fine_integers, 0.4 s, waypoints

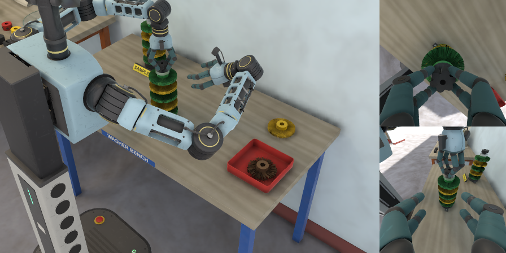R 469 -193 300, -14 87 -47, 99 16 0, 67, tips 19 -41 131, 19 42 131, -19 42 131, -19 -42 131. L 468 1 259, 0 0 -100, 78 -63 0, 23, tips 19 17 129, 19 -22 130, -19 -16 129, -19 22 130. Base. Camera -528 -1114 1244, 54 53 -66, 69 -72 0
46922,-19253,30009,-14127,-16564,-8526,6697,1859,-4138,13144,1857,4179,13106,-1857,4172,13104,-1857,-4193,13088,46810,138,25904,28329,13502,-48,2251,1876,1660,12922,1857,-2211,13047,-1857,-1626,12928,-1857,2166,13040,0,0,0

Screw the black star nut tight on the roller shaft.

46931,-19229,30005,-14131,-16564,-8522,6746,1859,-4157,13144,1857,4214,13106,-1857,4221,13099,-1857,-4165,13086,46916,178,26060,29884,9637,-68,3228,1896,2251,12959,1857,-2836,13090,-1857,-2215,12976,-1857,2711,13087,-10,-23,-2
